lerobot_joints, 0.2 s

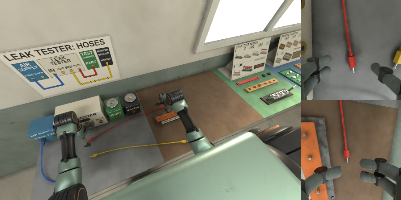R joints 1 8 107 4 -80 2, 529 -286 95, 47 -5 -88, 88 2 47, 28, tips 0 -23 129, 12 22 131, -12 22 131. L joints 14 0 87 0 -101 5, 495 236 43, 0 0 -100, -100 -8 0, 70, tips 0 44 143, 12 -41 143, -12 -44 145. Torso joints 800. Base. Camera 122 -28 754, 57 -22 -79, -36 -93 0
{"right_j1.pos": 1.2, "right_j2.pos": 8.2, "right_j3.pos": 106.9, "right_j4.pos": 4.4, "right_j5.pos": -79.6, "right_j6.pos": 1.6, "right_grip.pos": 22, "right_thumb_x.pos": 0.0, "right_thumb_y.pos": -23.3, "right_thumb_z.pos": 129.2, "right_index_x.pos": 11.5, "right_index_y.pos": 21.8, "right_index_z.pos": 130.5, "right_middle_x.pos": -11.5, "right_middle_y.pos": 22.0, "right_middle_z.pos": 130.9, "left_j1.pos": 14.4, "left_j2.pos": -0.2, "left_j3.pos": 86.6, "left_j4.pos": -0.1, "left_j5.pos": -101.2, "left_j6.pos": 4.7, "left_grip.pos": 56, "left_thumb_x.pos": 0.0, "left_thumb_y.pos": 44.4, "left_thumb_z.pos": 142.9, "left_index_x.pos": 11.5, "left_index_y.pos": -41.3, "left_index_z.pos": 142.7, "left_middle_x.pos": -11.5, "left_middle_y.pos": -44.0, "left_middle_z.pos": 144.6, "t1.pos": 800.4, "forward.pos": 0.0, "left.pos": 0.0, "turn_left.pos": 0.0}

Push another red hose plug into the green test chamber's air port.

{"right_j1.pos": 8.1, "right_j2.pos": 8.1, "right_j3.pos": 97.7, "right_j4.pos": 6.2, "right_j5.pos": -85.0, "right_j6.pos": -0.6, "right_grip.pos": 22, "right_thumb_x.pos": 0.0, "right_thumb_y.pos": -23.4, "right_thumb_z.pos": 129.2, "right_index_x.pos": 11.5, "right_index_y.pos": 21.6, "right_index_z.pos": 130.4, "right_middle_x.pos": -11.5, "right_middle_y.pos": 22.5, "right_middle_z.pos": 130.9, "left_j1.pos": 14.3, "left_j2.pos": -0.3, "left_j3.pos": 86.8, "left_j4.pos": -0.3, "left_j5.pos": -101.3, "left_j6.pos": 7.7, "left_grip.pos": 43, "left_thumb_x.pos": 0.0, "left_thumb_y.pos": 38.4, "left_thumb_z.pos": 136.8, "left_index_x.pos": 11.5, "left_index_y.pos": -29.3, "left_index_z.pos": 130.7, "left_middle_x.pos": -11.5, "left_middle_y.pos": -31.0, "left_middle_z.pos": 130.6, "t1.pos": 800.4, "forward.pos": 0.0, "left.pos": 0.0, "turn_left.pos": 0.0}
